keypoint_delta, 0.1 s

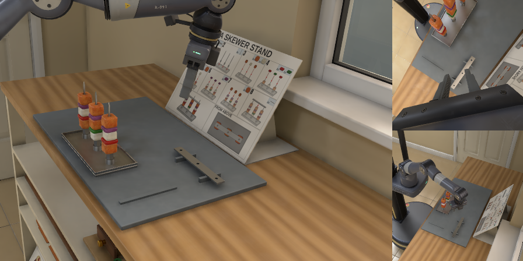R 0 368 1026, -23 97 3, 13 0 99, 36. Base. Camera 585, 2 42 91, 100 -6 0

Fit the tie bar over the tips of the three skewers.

R515504495502502507519501503 B500500500
